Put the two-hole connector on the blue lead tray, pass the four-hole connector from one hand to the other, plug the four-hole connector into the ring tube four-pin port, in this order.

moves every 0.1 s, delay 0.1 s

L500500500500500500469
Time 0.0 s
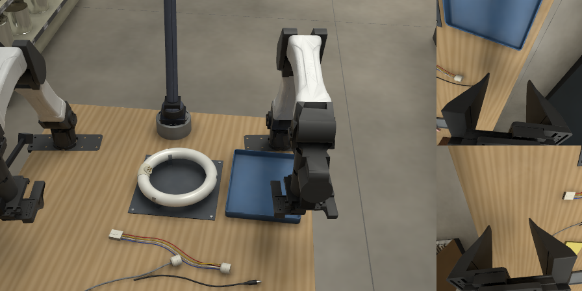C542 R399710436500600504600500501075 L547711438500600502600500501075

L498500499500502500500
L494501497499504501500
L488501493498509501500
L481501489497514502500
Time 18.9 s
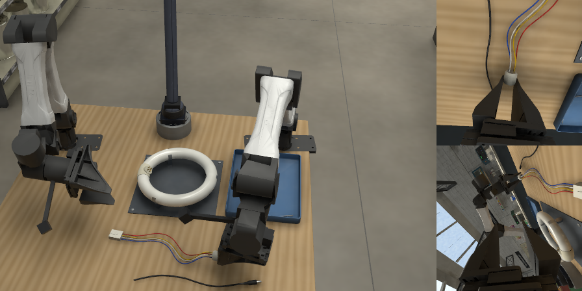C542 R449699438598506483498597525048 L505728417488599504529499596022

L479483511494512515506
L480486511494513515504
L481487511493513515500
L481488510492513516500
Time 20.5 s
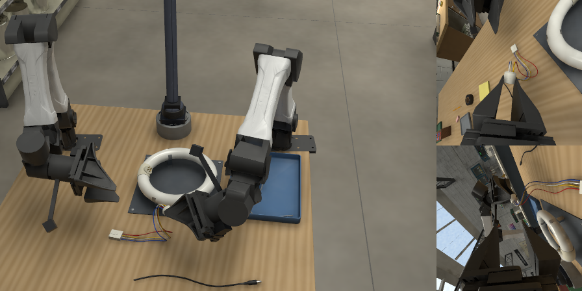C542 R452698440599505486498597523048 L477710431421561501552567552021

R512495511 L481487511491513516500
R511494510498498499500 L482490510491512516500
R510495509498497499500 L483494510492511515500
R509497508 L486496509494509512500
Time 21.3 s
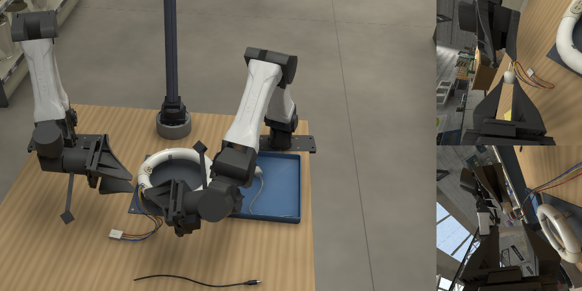C542 R459696446600504491497598520048 L466702437407534514536590525021

hold
L499500502501501501500
hold
hold
hold
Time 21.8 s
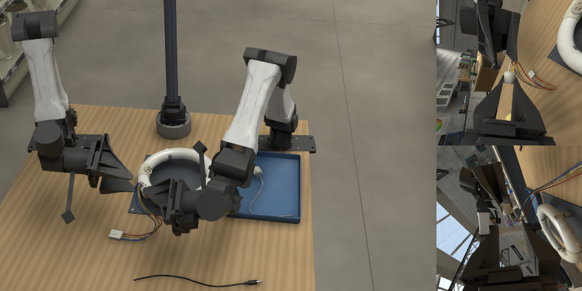C542 R460696446600505491497598520048 L465702437406532514535591524021

R496497502501501499500 L499501501501501500490
R490495503502503499500
R482493504504506498500
R475492504506509497500
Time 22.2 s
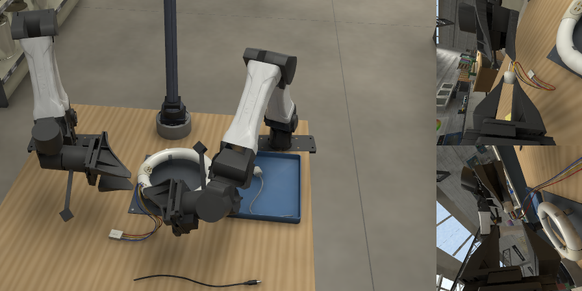C542 R457695447599504489499598522048 L465703437407533515535590524021

R474493504507509496500 L498499501499499500500
R480495504508507496500 L498499501498497500500
R488496502516505495500 L499499501496494498500
R494497501527502494500 L499499501495492496500
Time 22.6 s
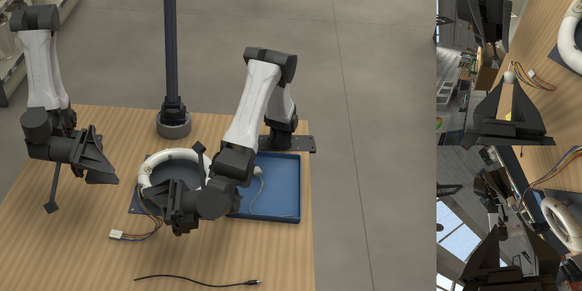C542 R449693448598501479506594533048 L465703437406533512535590524021

R498498501540501490500 L498497500493490496500
R499497500550501488500 L498497500493489496500
R500497500556501487500 L498498501493489496500
R500497500559501486500 L499498501494488496500
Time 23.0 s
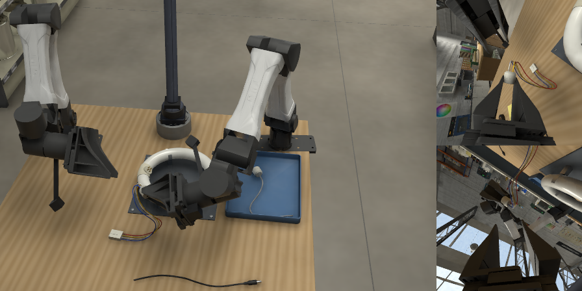C542 R448693448598501478516562577048 L464703437408539497537590522021

R500498500559501486500 L499498501494488497500
R499500500559501486500 L499498500494488497500
R499499500559501486500 L499499500494488497500
R499499500559500486500 L499499500493487498500
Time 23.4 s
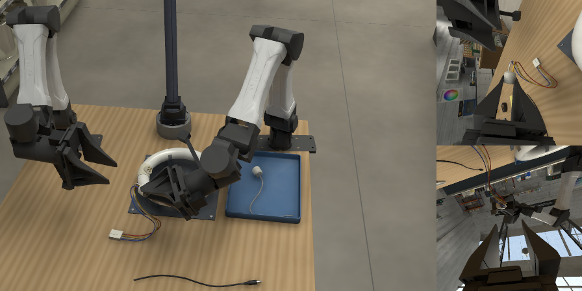C542 R448693449598501478522488597048 L464703437412542479538590520021

R500499499559500486500 L499498501493487498500
R500499499559501486500 L499497501493487498500
R500499499559501486500 L500497501493487499500
R499498499557500487500 L500498501493487499500
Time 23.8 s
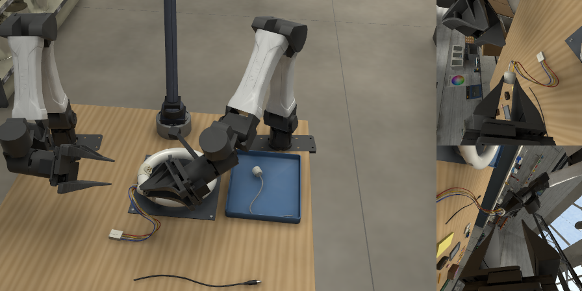C542 R448693449598501478514420558048 L464702437418542461537591519021

R499499498549500488500 L500499501494487499500
R500499498540501491492 L499498501493487499500
R500500498527501495500 L499498501493487499500
R500501498517502499500 L499498501493487500500
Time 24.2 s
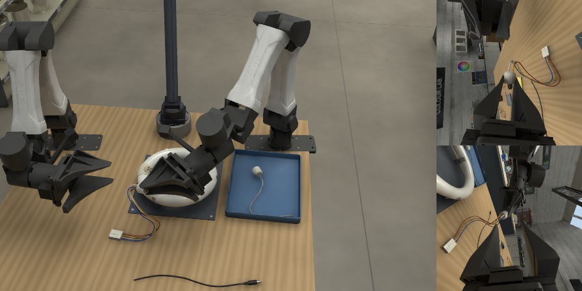C542 R448692448598501478502400501040 L464703437427539445536592517021

R501502496515503501500 L500498501493487500500
R500501494516504502500 L500498501493487500500
R501500493517504503500 L500497501493487500500
R502500493517504504500 L500496501493487500500
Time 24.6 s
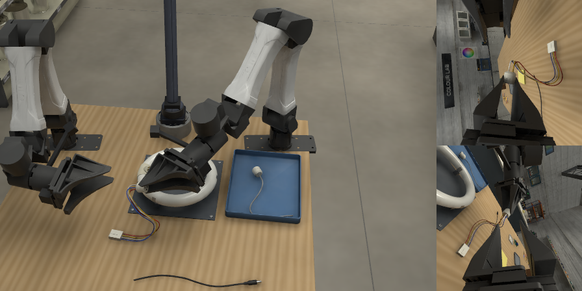C542 R449693447597508476503402479040 L464703437438534430534593515021

R503499494518504505500 L500497501493487500500
R503499495518504506500 L500497501493487501500
R503499495518504506500 L501497502493487501500
R502500494517504506500 L501497502493487501500
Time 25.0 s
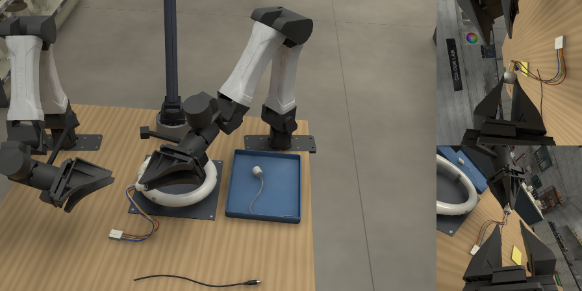C542 R450694445594521474508411456040 L464702438451528418532594512021

R502500494517504506500 L501499502493487500500
R502499494517504506500 L501500502493487500500
R502498495517504507500 L501501502494487500500
R502498496518503507500 L501500502495488500500
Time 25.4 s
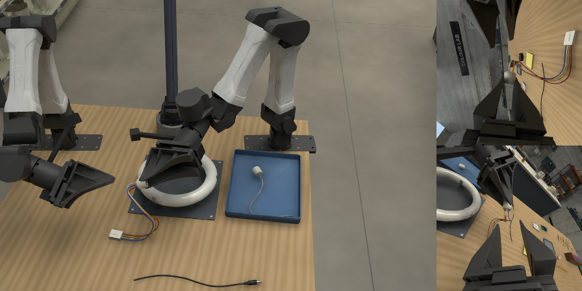C542 R450694443591534476511424436040 L464701438465520408530595509021

R501500496518503507500 L501499502496491500500
R501502496519503507500 L500498502496493501500
R501502496519503508500 L500498501497495501500
R502502495518503508500 L499499500498497500500
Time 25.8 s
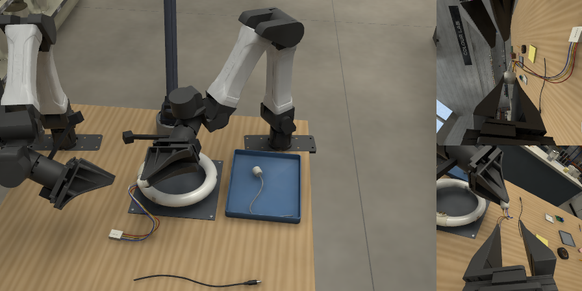C542 R451694442586547482515443419040 L465701439476515404529595508021

R503502496516503507500 L500499500499498500500
R505503497513503506500
R507503499510502504500
R508503499506501502500
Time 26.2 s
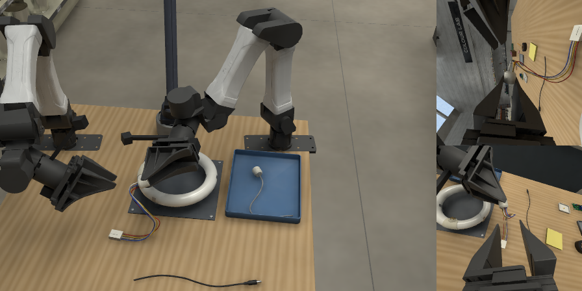C542 R452695441581557489516461409040 L465701439479514403530595508021

R507503499
R505503499501500501500
hold
R502502499
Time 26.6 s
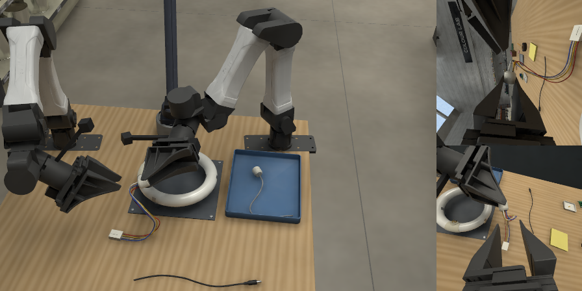C542 R454696441581559491516464408040 L465701439479514403530595508021

hold
hold
hold
R503502499501500501500
R506502500501500502500
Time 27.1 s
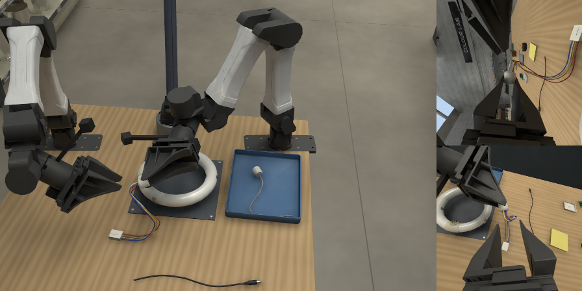C542 R454696441581559491516464408040 L465701439479514403530595508021

R511502502501500504500
R515501503501500505500
R517500504500500505500
R517500504499500504500
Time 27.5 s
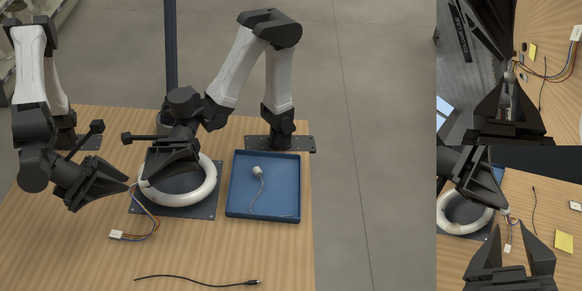C542 R459697442578563493518467407040 L465701439479514403530595508021

R515500503499500503500
R513501502
R510501501
R509501501
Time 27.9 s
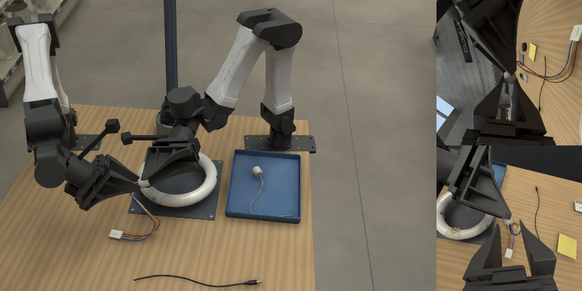C542 R464697443575565493519467407040 L465701439479514403530595508021

R507501501
R505502501500500501500
R502502501
R501502501
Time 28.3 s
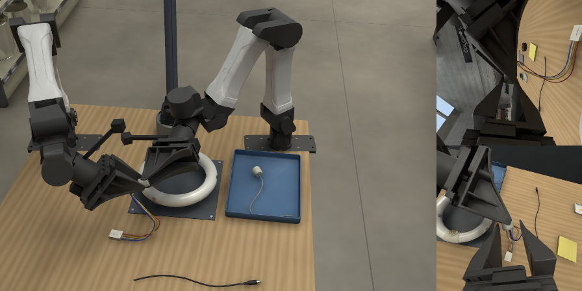C542 R466697443575565492520467408040 L465701439479514403530595508021

hold
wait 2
R501502500500501500475
hold
hold
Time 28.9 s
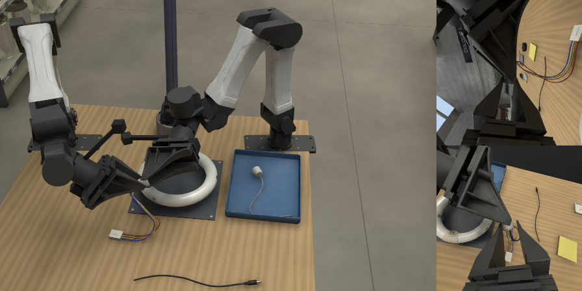C542 R466698444575565493519467407021 L465701439479514403530595508021

R500500499
hold
hold
R500500499499500501490 L497498500499501501515
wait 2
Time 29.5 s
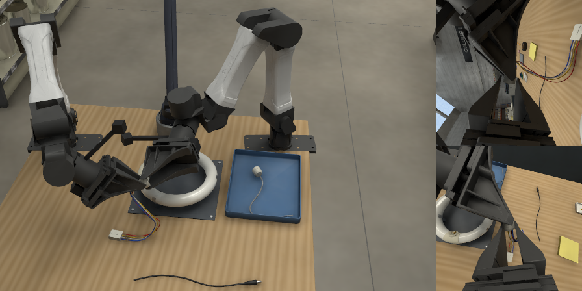C542 R466698444575566493519467408021 L465701438479514403529595507036

hold
L500499504
L504498510
R501499500499499501500 L513495515500499500500
R501500501497498503500 L524491517500497501500
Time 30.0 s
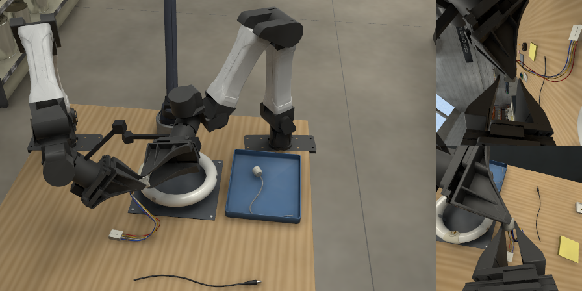C542 R466698444575566493519467408021 L466701441478514403529595507036

R501502504495495507500 L534490508499493501500
R501504507492492511500 L539492491499489501500
R501504509490490514500 L543496477500486501500
R501504509489489515500 L550496469500484501500
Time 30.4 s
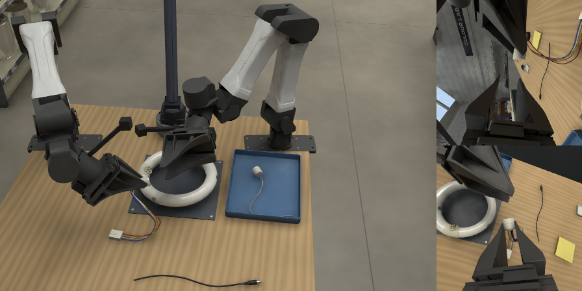C542 R467699446569572493529463412021 L478697441488512401527596508036

R501504510489488515500 L555496467499483501500
R501504510489488514500 L557495469499482501500
R501504510489488515500 L558496471499482501500
R501504509489488515500 L559497476499483501500
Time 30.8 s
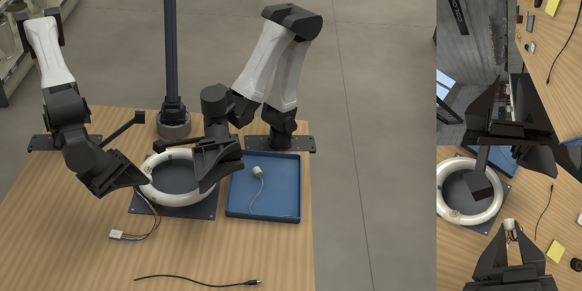C542 R467701450555583491549459423021 L498695429510511401523596513036

R501503509489487515500 L559498480499483501500
R501504509489487515500 L558496484499484501500
R501504509490487515500 L549494488498486501500
R501505508491487515500 L539495492499489501500
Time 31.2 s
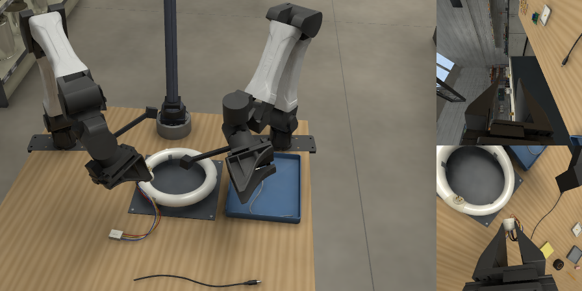C542 R467703453540591486569461439021 L520694422531510405519597516036

R500505508491487515500 L528497495499493500500
R501505508490487515500 L520497498499495500500
R501504508490487515500 L513498499500497500500
R501503507490487515500 L507498500500498500500
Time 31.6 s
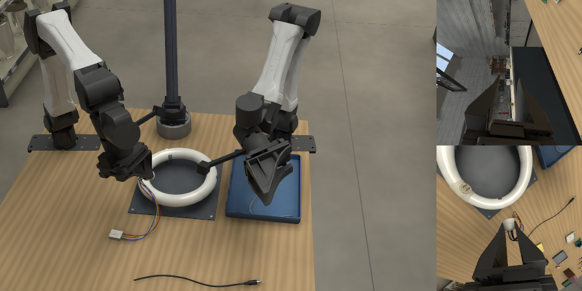C542 R467705456524595480584469456021 L529692420540509409517597516036

R501502507491487515500 L505499500
R501502508491487515500
R502503508491487515500
R501503508491487515500
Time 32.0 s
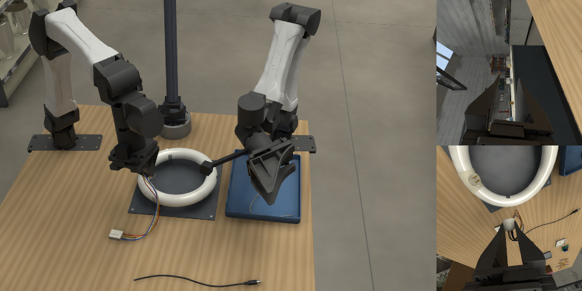C542 R467706459509595471595483474021 L531692420541509409516597517036

R501503508491487515500
R501503508491487515500
R502503508491487515500
R502503508491487515500
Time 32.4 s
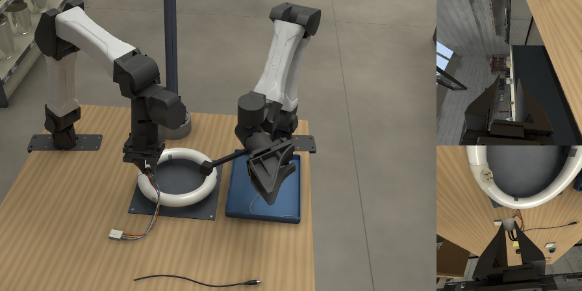C542 R467707463497592461600500491021 L531692420541509409516597517036

R501502508491487515500
R500502508491487515500
R501503508490487516500
R501504508491487516500
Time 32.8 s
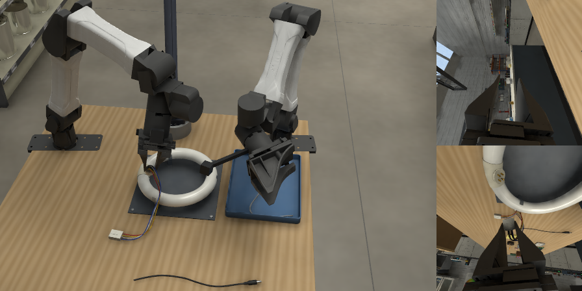C542 R468708466487585449598518506021 L531692420541509409516597517036

R501504509491487517500
R499504509491487517500
R500504509491487517500
R500503508491487517500
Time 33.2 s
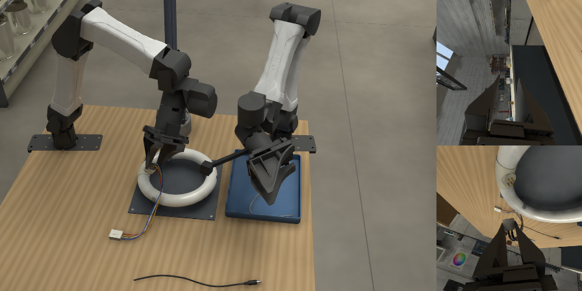C542 R468709469481575436590539518021 L531692420541509409516597517036

R501503508491487516500
R501504508492487516500
R502507510493489514500
R502510513494492511500
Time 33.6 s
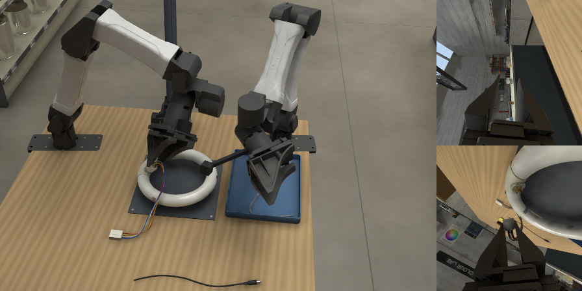C542 R469710472478563425577558526021 L531692420541509409516597517036

R501513516496494508500
R499515517498497504500
R498515515
R498512511500500500500
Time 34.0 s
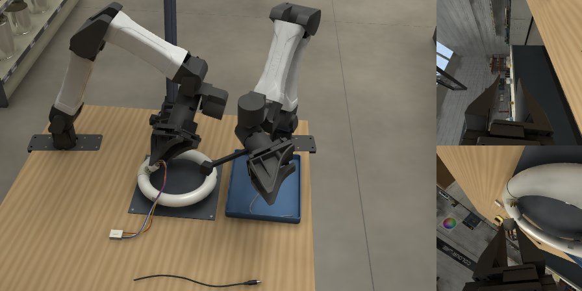C542 R469714478478558422571564528021 L531692420541509409516597517036

R499508507500500499500
R499506505
hold
R499502502
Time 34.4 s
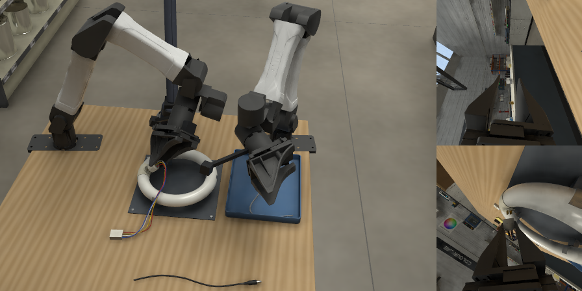C542 R469717480479558421572564528021 L531692420541509409516597517036

hold
hold
R500501502499499499500
R500501503498499498500
R500501503497498498500
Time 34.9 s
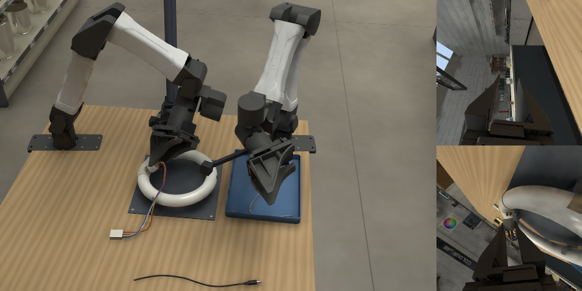C542 R469717481479558421571564528021 L531692420541509409516597517036

R500499503496497497500
R500499502
R499499501497498498500
R500499500
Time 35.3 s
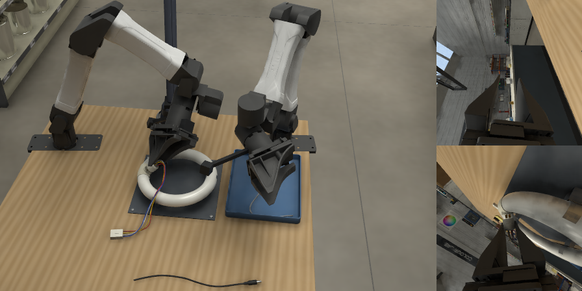C542 R468718482483556419572563528021 L531692420541509409516597517036

R500499500
hold
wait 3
R499500500
R498501500
